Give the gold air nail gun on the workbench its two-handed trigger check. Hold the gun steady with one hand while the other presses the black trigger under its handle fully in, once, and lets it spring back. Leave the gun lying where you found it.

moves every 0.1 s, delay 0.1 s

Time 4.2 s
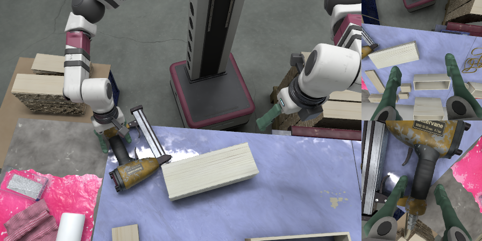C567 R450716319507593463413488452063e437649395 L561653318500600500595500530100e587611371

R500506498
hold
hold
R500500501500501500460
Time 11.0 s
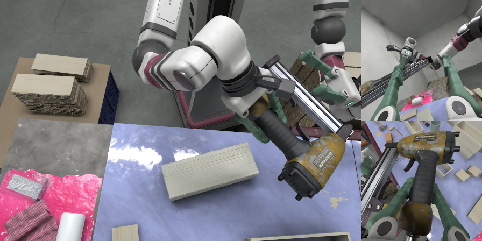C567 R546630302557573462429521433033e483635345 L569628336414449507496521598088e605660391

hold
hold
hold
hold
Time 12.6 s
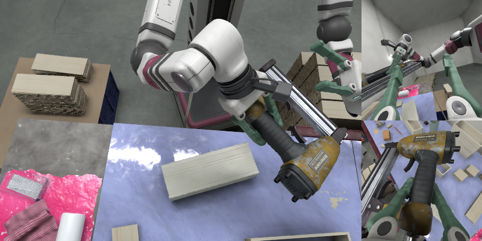C567 R544633301555574461428517432033e481636346 L574629341408461510511498599091e611661393

R495501502497500500500 L498500504514506490500
R497502502497500500500 L497500503514506490500
R497502502497499499500 L496500503514505490500
R496502502497499499500 L496501502514504490500
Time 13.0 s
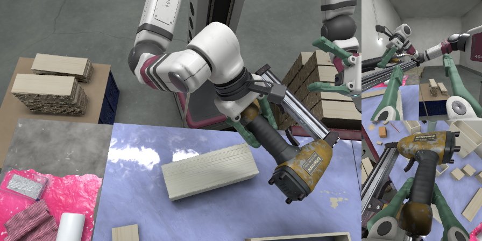C567 R542636301553574458429513431033e479638348 L572629342404473511518474595091e613660392

R495501503497500500500 L495502501514504490500
R495501503497500500500 L495501501515503490500
R496501503497499500500 L495501500515502490500
R496501504497499500500 L495501499515502490500
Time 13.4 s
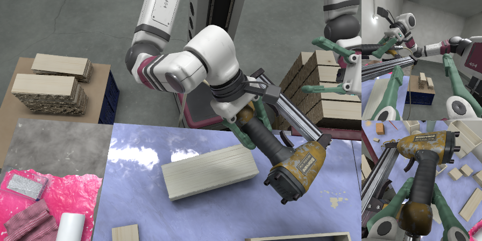C567 R540639301552574456429509430033e477640349 L570630341402485510516450585091e614658391

R496501504497500500500 L495502498515501490500
R496501504498500500500 L495502497515500490500
R497501504498500500500 L495501497515500490500
R497501504497499501500 L495502496515499490500
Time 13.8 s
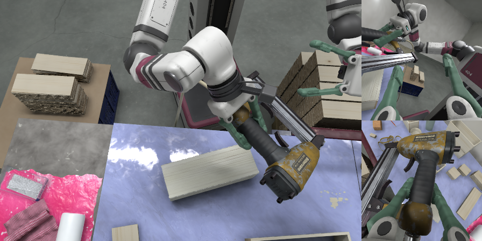C567 R539641301550574455429505430033e476642350 L568631339401496509510432573091e614656389

R497501504497499501500 L495502496515498490500
R497501505497499500500 L495502495515498491500
R496501506497500500500 L495501495515497491500
R496501506497500501500 L495501494515496490500
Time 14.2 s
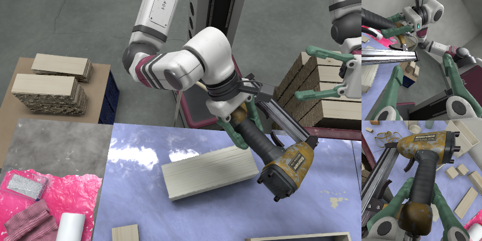C567 R537644303547574452429499429033e475644352 L566633336401510507495414551091e615651386

R497501505497499501500 L495501494514496490500
R498500506497498500500 L495502493514496491500
R498500506497499500500 L495502493515495491500
R498500507497500501500 L495502492515494491500
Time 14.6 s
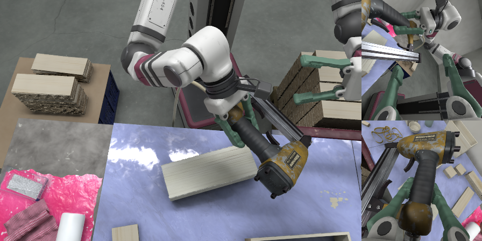C567 R536646304545574450430494428033e473646354 L564634332403523505480407529091e614647383

R498501507497500501500 L495501492514493491500
R498500508497499500500 L495501492514493491500
R498500508497499500500 L494501492514493492500
R498500508497499501500 L493501491514493492500
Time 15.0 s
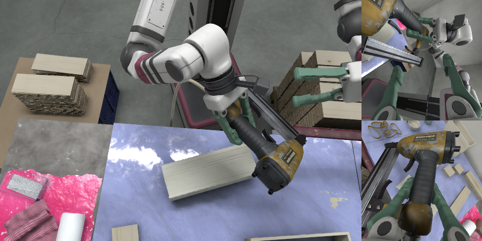C567 R535648306543574448431489428033e472648355 L561635327406534501466406505091e613642380

R498500508497499501500 L493501491514492491500
R499500509497499501500 L494501491514491491500
R499500510497499501500 L494502491513491491500
R499499511497499500500 L493502491513491491500
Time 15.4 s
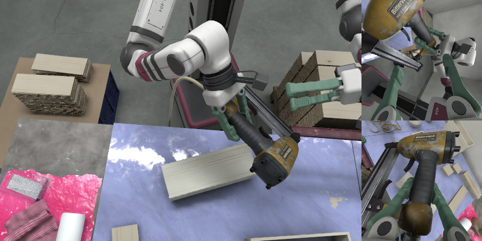C567 R534650309540574445433483428033e472650357 L558636322411546499455413480091e610636377

R499498511497499500500 L493502491513491491500
R499499511496500501500 L492502491512491491500
R499499512496500501500 L491502492512491491500
R500498513497499500500 L491503494512491490500
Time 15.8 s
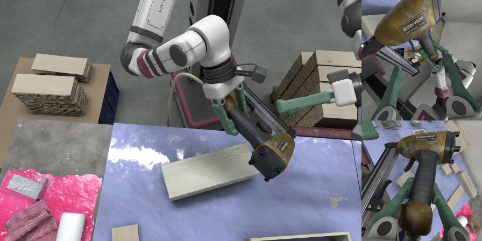C567 R534651313538572442434477429033e472652359 L555638317419558498448426457091e607628373

R500497512497499500500 L492503495510491490500
R500497511497500499500 L493502496508493492500
R501497509497500499500 L495501498505495495500
L497500500502497497500
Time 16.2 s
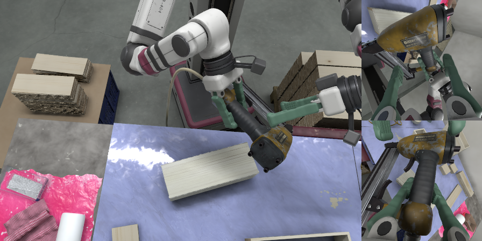C567 R534652317537571440435473429033e472654360 L551639315426567499446439442091e603622371

hold
R500496502 L501499502
hold
R500496503
